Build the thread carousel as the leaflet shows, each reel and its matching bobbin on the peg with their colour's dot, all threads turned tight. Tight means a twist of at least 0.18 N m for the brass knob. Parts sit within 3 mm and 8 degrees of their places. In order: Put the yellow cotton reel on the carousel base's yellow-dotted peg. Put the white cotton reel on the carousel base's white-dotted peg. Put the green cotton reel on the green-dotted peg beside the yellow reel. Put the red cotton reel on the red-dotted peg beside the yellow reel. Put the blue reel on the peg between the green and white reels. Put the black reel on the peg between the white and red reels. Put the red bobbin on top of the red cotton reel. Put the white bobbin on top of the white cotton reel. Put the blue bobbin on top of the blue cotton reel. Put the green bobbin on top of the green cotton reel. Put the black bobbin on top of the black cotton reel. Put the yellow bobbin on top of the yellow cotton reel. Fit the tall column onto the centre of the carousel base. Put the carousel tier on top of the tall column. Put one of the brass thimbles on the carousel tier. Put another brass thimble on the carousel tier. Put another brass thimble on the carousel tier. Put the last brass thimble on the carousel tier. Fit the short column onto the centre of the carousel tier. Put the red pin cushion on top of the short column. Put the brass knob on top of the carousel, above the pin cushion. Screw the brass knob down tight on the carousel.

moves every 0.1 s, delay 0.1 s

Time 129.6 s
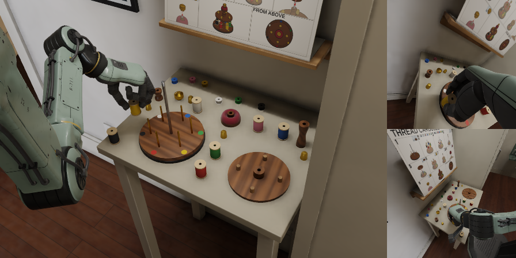C544 R446672455499600501594500535022t520535648i531575650m508577650r486550568e430629357

R510494457
R514495460r500501500
R521493467
R529489477
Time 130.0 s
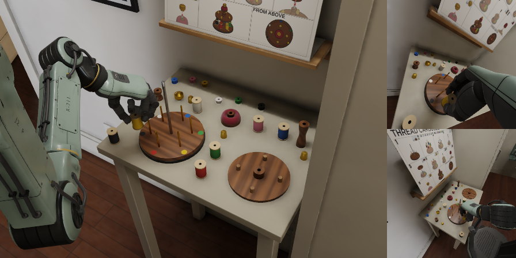C544 R451668436499600501594500535022t520535648i531575650m508577650r486552567e432630340

R536488488
R541489497
R540492502
R534497505
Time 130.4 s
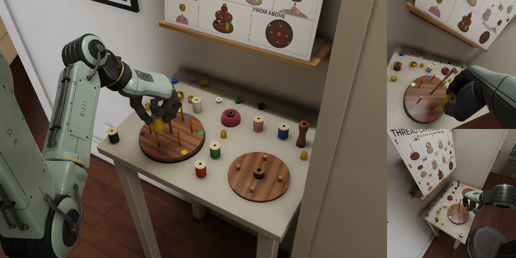C544 R467663431499600501594501535022t520535648i531575650m508577650r486552567e431630334

R524503504
R513506503
R505507501
R501506500t500507498
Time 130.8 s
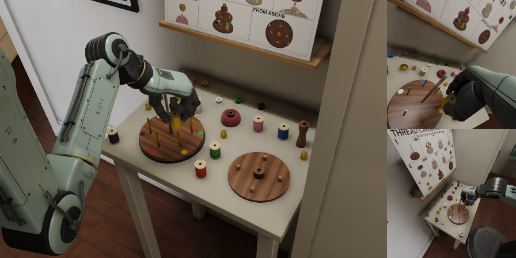C544 R476665433499600500594501535022t520535648i531575650m508577650r486552567e431630337

R500503500t499506499i500497500m500496499
R500501501500500499500
hold
Ri499498499
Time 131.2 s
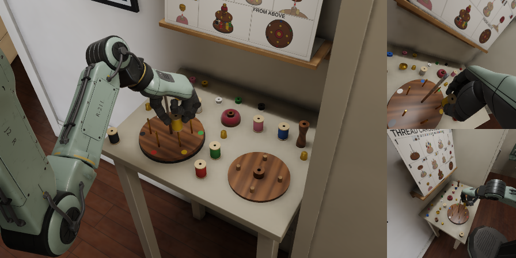C544 R476666433500600500594500535022t519534649i531575650m508577650r486552567e431630337

hold
hold
hold
hold
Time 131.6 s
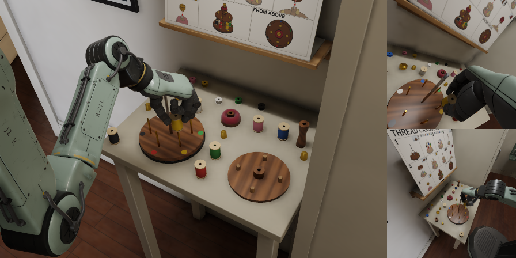C544 R476666433500600500594500535022t519535649i530575650m508577650r486552567e431630337

R500503500
R500507500
R500507499
R500505499
R500505500
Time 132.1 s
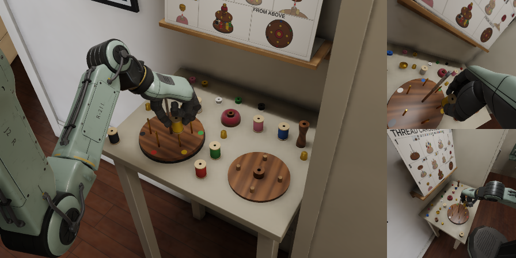C544 R476668433500600500594500535022t519535649i530575650m508577650r486552567e431630336

R500505500
hold
hold
hold
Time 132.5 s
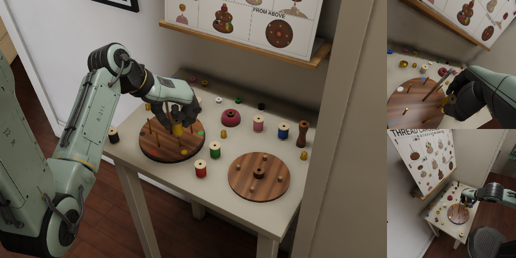C544 R476670432500600500594500535022t519535649i530575650m508577650r486552567e431630336

R500505500
R500511500
R500515500
R500516500
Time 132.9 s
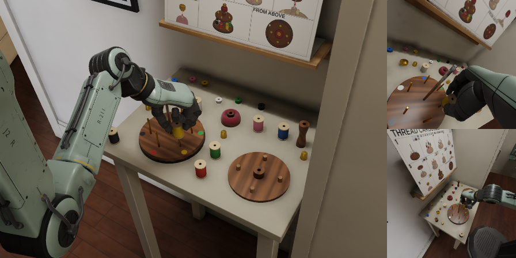C544 R476673433500600500594500535022t519535649i530575650m508577650r486552567e430630335

R500517500
R500517500
R500514500
R500511500
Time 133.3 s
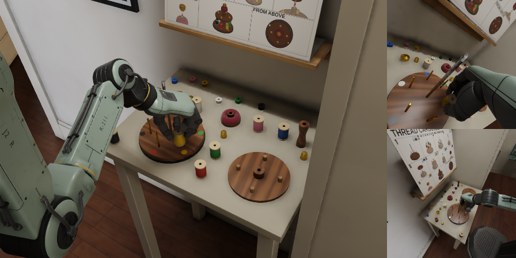C544 R476681433500600500594500535022t519535649i530575650m508577650r486552567e430630334

R500507500
R500505499t501505499m500497499
Rt500502500i500499500m500499500
R500501500t500499500i500501500m500501500
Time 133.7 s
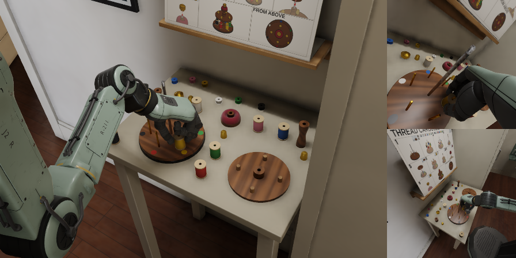C544 R476684433500600500594500535023t519534649i530575650m508577650r486552567e430630334

hold
Rt500499500i500501500m500501500
Rt500499500i500501500m500501500
Rt500497500i500503500m500503500
Rt500496500i500506500m500505500r500499503
Rm500504500r500497507
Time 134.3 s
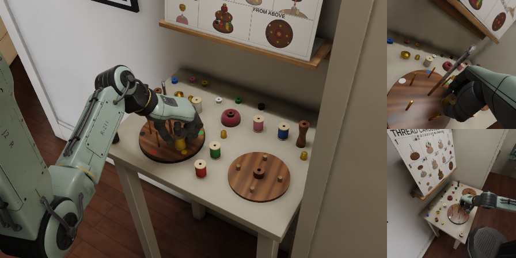C544 R476684433500600500594500535029t519531649i531578650m508580650r486552568e430630334

Rt501499500r501497508
Rr500498508
R500494500
R500486500m500499500r500500504
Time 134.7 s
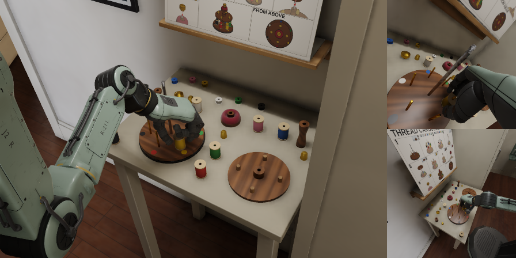C544 R476684433500600500594500535034t519529649i531583650m508583650r486548577e430630334

R500480501t500497500i500503500m500503500
R502477502
R509477507499501500500t500497500i500503500
R518480513498503500500
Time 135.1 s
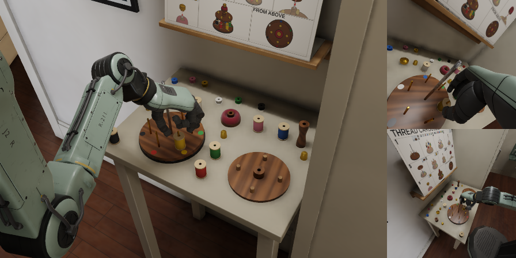C544 R477675433500600500594500535039t519527649i531585650m508586650r487549580e430630335

R525486521497506499500
R530491528496507498500
R526496534495508498500
R516500537495508498500
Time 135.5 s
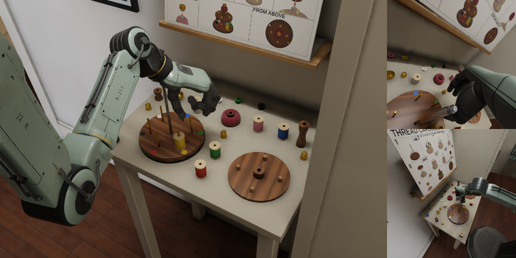C544 R489669443501600495597500526041t519526649i531586650m508586650r487549580e435630350

R505506540496507499500
R496511541496507499500
R492514539496507498500
R491515536497506499500
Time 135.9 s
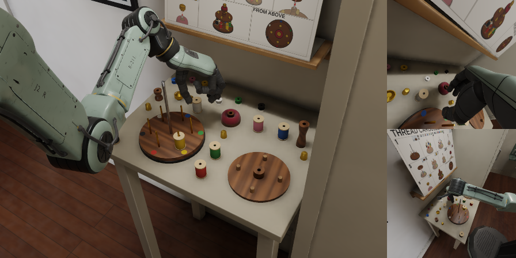C544 R491673460501599487599501514041t519526649i531586650m508586650r487549580e440625373

R491515531498504500500
R492512523
R494509515
R497504506501500500500
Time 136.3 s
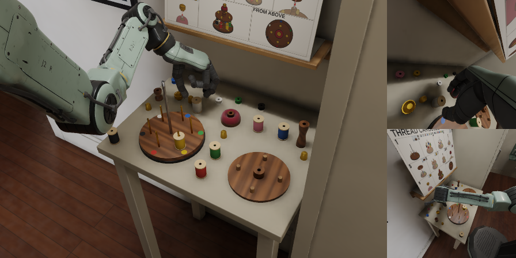C544 R488679473501599484600500509041t519526649i531586650m508586650r487549580e441617389

hold
hold
hold
R501506500
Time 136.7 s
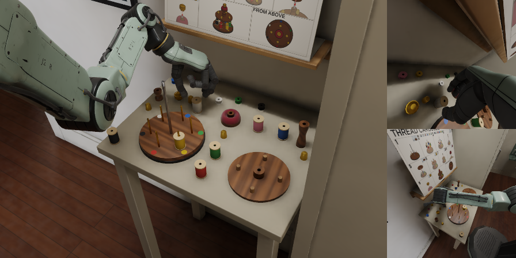C544 R487680473501599485600500509041t519526649i531586650m508586650r487549580e441617391

R501513501
R501516501
R500516500
R500513499
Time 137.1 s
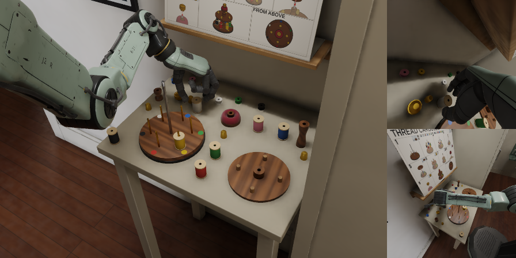C544 R488685474501599485600500509041t519526649i531586650m508586650r487549580e441616392

R500509500t500503500i500498500m500497500
R501506500t500507500i500494500m500494500
R500503500t500510500i500491500m500491500
R500502500t500506500i500489500
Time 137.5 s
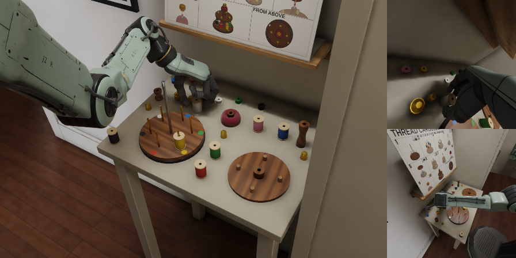C544 R488689474501599485600500509033t519531649i531583650m508582650r487549580e441616392

Rt500505500i500494500m500494500
Rt500501499i500500499m500498499
Rt501506498i500500499m500497498r500500499
Rt501510497i499498499m500496498r500500496
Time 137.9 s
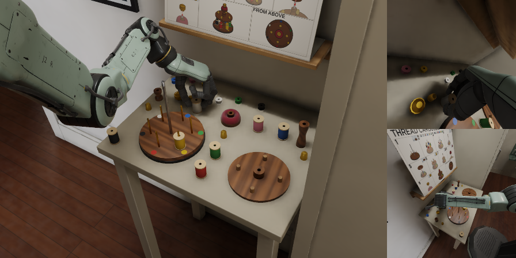C544 R488690474501599485600500509024t519534649i531577650m508577650r487549580e442616392

Rt501511497i499496499
Ri499495499m500495498r500500496
Rt500509498r500500497
Rm500494498r500500497
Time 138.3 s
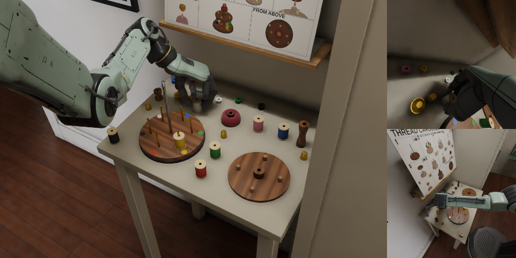C544 R488690474501599485600500509022t520536648i530577650m508577650r487549575e441616392

Rr500500497
R500498500r500501497
R499491499500499500500
R498484497500498500500m500495498r500501497
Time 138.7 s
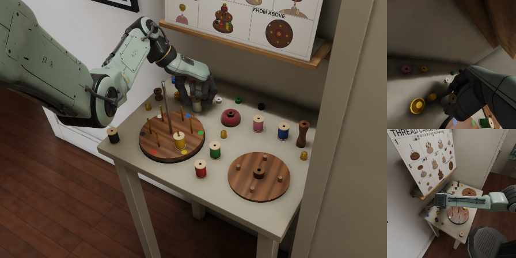C544 R488689474501599485600500509022t520535648i530576650m508577650r487549571e441616392

R491480493500493500500
R483479488500489500500r500501497
R476479484499486500500
R471477482499484500500
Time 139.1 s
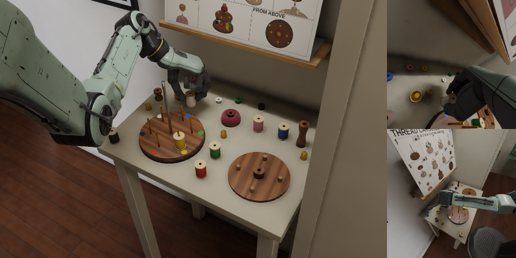C544 R482680470503599485598500522022t520535648i530576650m508577650r487550568e439620384

R470474482500482500500
R471473482500482500500
R474477483499484500500
R478483484499487500500
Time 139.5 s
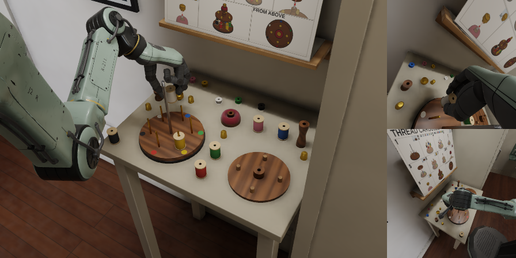C544 R470668463508599487589499547022t520535648i530576650m508577650r487551568e434626369

R484492489499491500500
R490501493499494501500
R495505497
R498504499
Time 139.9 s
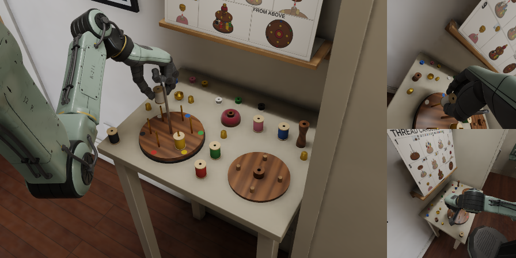C544 R463666458509599487582500557022t520535648i530576650m508577650r487551568e433628361

R499502500500500500500
R500501500
hold
hold
R500504501
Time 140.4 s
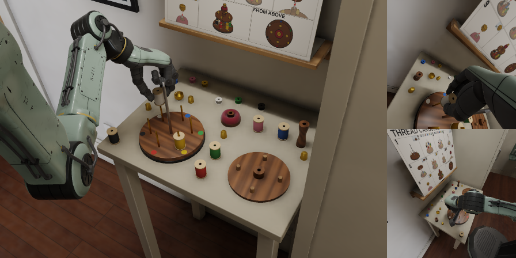C544 R463667458509599487582500558022t520535648i530576650m508577650r487551568e432628361

R500507501
R500507500
R500505500
R500505500
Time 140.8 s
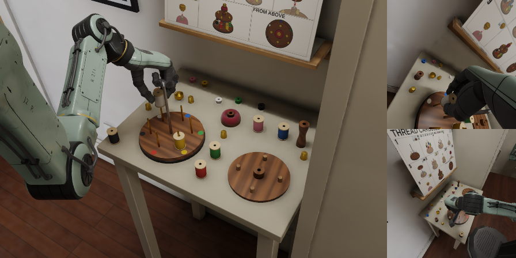C544 R463669458509599487582500558022t520535648i530576650m508577650r487551568e432628360

R500504500
R500503500
hold
hold
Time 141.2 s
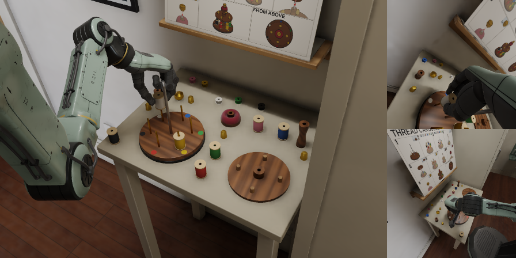C544 R463671458509599487582500557022t520535648i530576650m508577650r487551568e432628360

hold
R500505499
R500510499
R500514500
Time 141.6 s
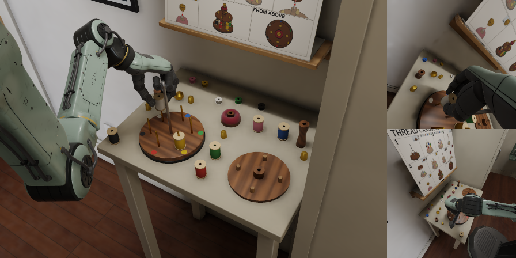C544 R463672458509599487582500558022t520535648i530576650m508577650r487551568e432628360

R500517500
R500518500
R500517499
R500514499
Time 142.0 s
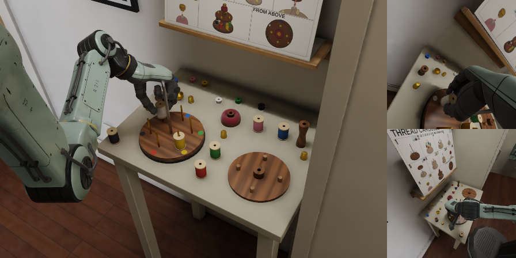C544 R463680458509599487582500557022t520535648i530576650m508577650r487551568e432628359

R500510500
R500507500
R500504500t500507499i500497500m500496499r500501500
R500503500t500502500i500499500m500499500
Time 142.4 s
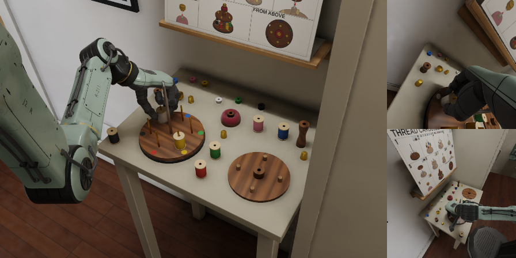C544 R463684458509599487582500557022t520535648i530576650m508577650r487551568e432629359

Rt500499500i500501500m500501500r500499500
R500501500r500499500
Ri500501500m500501500
Rt500499500i500501500m500501500
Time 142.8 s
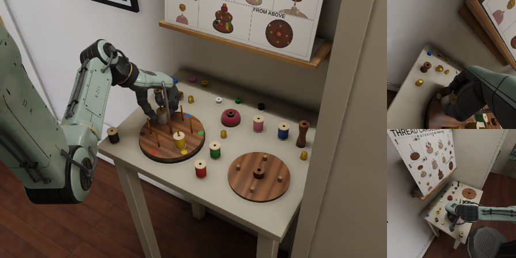C544 R463685458509599487582500557025t519534649i531577650m508578650r487550568e432629359

Rt500497500i500503500m500503500
Rt500496500i500504500m500504500
Rr500500502
R500498500i500502500r500499506
R500491500i500501500r500499508
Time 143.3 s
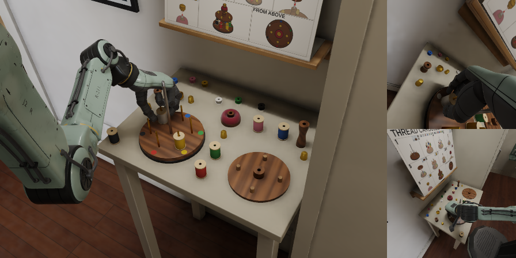C544 R463685458509599487582500558032t519530649i531581650m508582650r487550568e432629359

R501484501i500502500m500501500r500499507
R503477502t500496500i500504500m500504500r500499506
R507473504500499500500
R516477506502495501500t500497500r500500503
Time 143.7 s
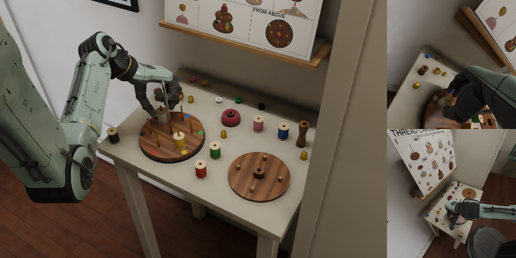C544 R464678459509599487582500558035t519529649i531583650m508584650r487549577e433628359

R527484507503491503500i500501500
R538492504504488504500r500500501
R545498500505487504500
R543501491505487504500
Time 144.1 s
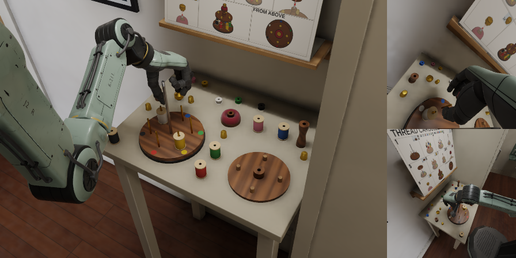C544 R475671461506600492574500567041t519526649i531586650m508587650r487549580e435628359

R537500482505488504500
R530498471504488505500
R525498462504487505500
R520502458504486505500
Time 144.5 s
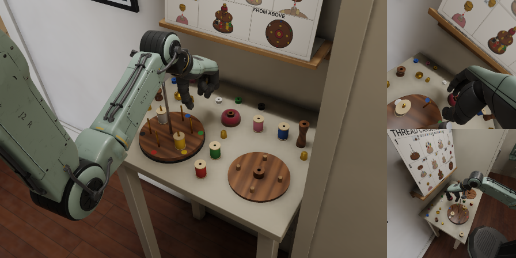C544 R491671453500600500559501581041t519526649i531586650m508587650r487549580e438629352

R517507456503486506500
R514512459502487506500
R512518464502488505500
R509519474501490504500
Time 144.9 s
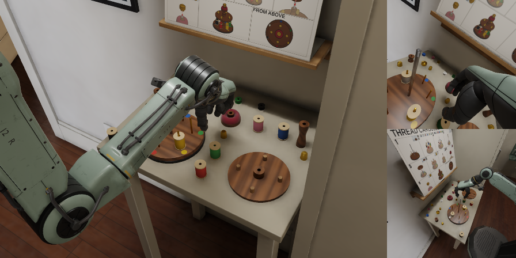C544 R498673434490599505541500591041t519526649i531586650m508587650r487549580e435630343

R506517484500493503500
R503510492500496502500
R501504497
hold
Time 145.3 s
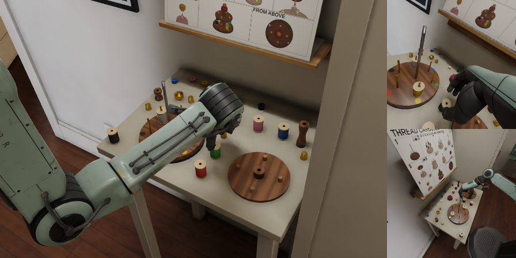C544 R500680426485599505530499595041t519526649i531586650m508587650r487549580e435630343

hold
R500506500
R500513500
R500516501
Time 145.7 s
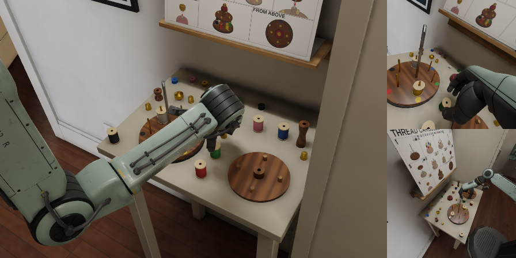C544 R500681426485599505530500596041t519526649i531586650m508587650r487549580e435630343

R499516501
R500513500
R500509499t500502500i500498500m500497500
R500505500t500505500i500494500m500494500
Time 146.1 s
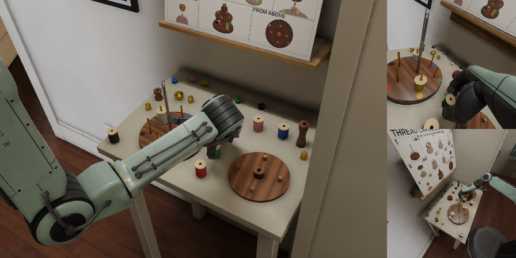C544 R500688426485599505530500596041t519526649i531586650m508587650r487549580e435630343

R500503500t500508500i500491500m500491500
R500502500t500510500m500494500
Rt500505500i500494500m500494500
Rt500503500i500495500m500495500
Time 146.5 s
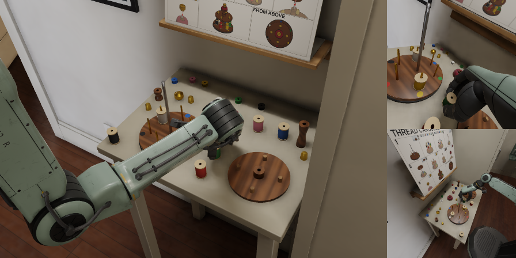C544 R500690426485599505530500595026t519533649i531578650m508579650r487549580e435630343

Rt500501499i500498499m500498499
Rt501506498i499498499m500497498r500500497
Rt501510497i499497498m500496497r500500496
hold
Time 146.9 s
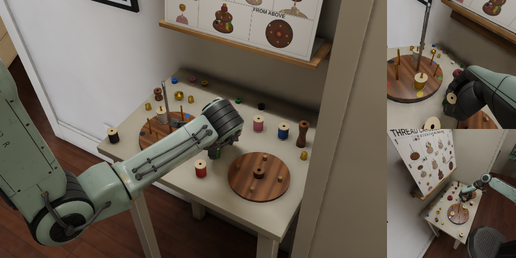C544 R500690426485599505530500595023t519534648i531576650m508576650r487548579e435630343

Ri499495499r500500496
hold
Rr500500497
R500498500r500501497
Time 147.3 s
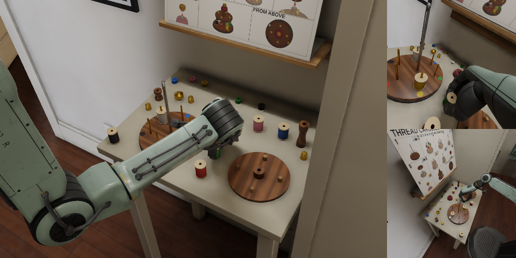C544 R500690426485599505530500595021t520535648i530576650m508576649r487549574e435630343

R500492500
R499485501r500501497
R495479506500497500500
R489476512500494500500r500501497
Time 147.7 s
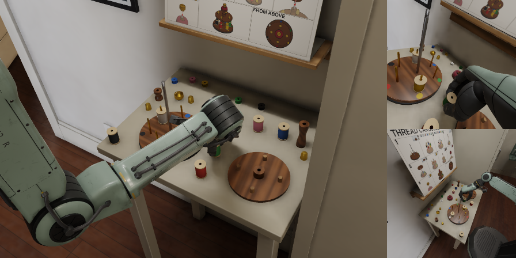C544 R500686426485599505530500595021t520535648i530576650m508576649r487550571e435630343

R484473518500492500500
R480471523500490500500
R479471525500489500500m499496499r500501499
R480473523500490501500
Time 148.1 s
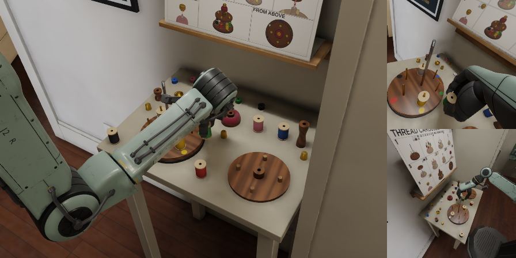C544 R493675434485599503518500598021t520535648i530576650m508576649r487551568e437630345

R483478519500492501500
R486486515500494501500
R491496510500496501500
R496504505
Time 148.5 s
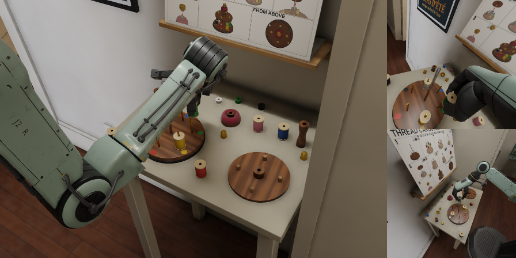C544 R486665443485599501506500600021t520536648i530576650m507576650r487551567e441629351

R498505502
R499504501
R500502500
hold
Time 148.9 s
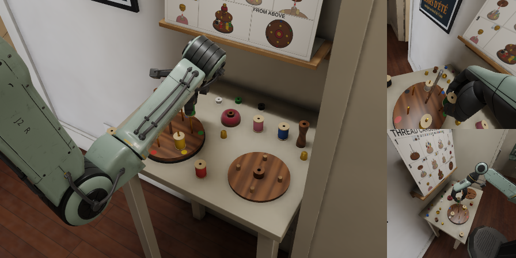C544 R485667444484599500504500600021t520536648i530576650m507576650r487551567e441629351

Rt499508498
hold
R500501500
R500504500
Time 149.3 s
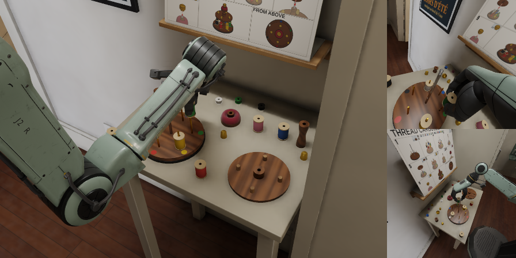C544 R485667444484599501504500600021t519536648i530576650m507576650r487551567e441629351

R500507500
R500507500
R500505500
R500504500
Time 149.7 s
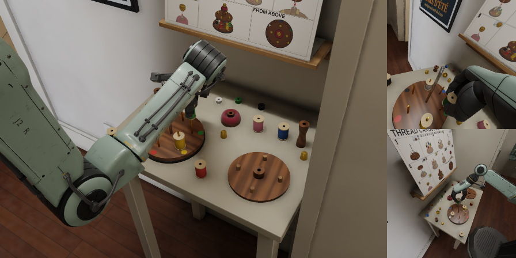C544 R485669444484599501504500600021t519536648i530576650m507576650r487551567e441629351

R500504500
R499503500
hold
hold
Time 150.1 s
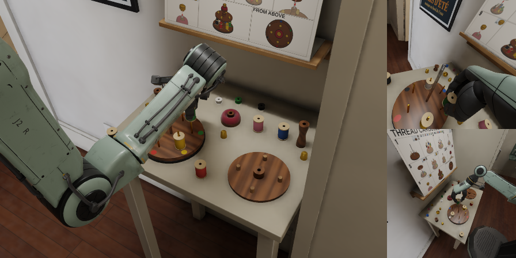C544 R485671444484599501504500600021t519536648i530576650m507576650r487551567e441629350

hold
R500505499
R500511499
R500515500
